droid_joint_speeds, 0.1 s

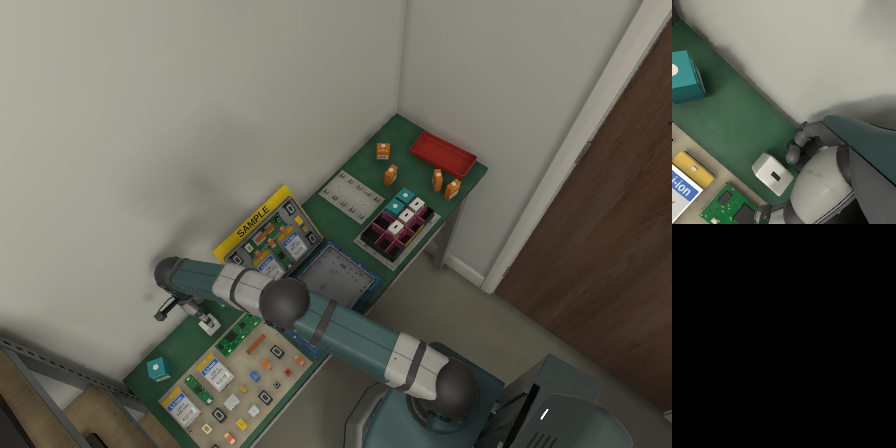R joints -10 68 54 59 16, 667 133 879, -60 6 -80, 79 -9 -60, 38, tips 14 15 124, 23 66 96, 5 70 102. Torso joints 689. Base. Camera 95 240 2134, 31 -38 -87, -82 -57 -5

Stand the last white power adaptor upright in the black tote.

[0.00, 0.00, 0.00, 0.00, 0.00, 0.66, 0.010, 0.018, 0.000, 0.000, 0.000, 0.000, 0.000, 0.000, 0.000, 0.000, 0.000, 0.000, 0.00]
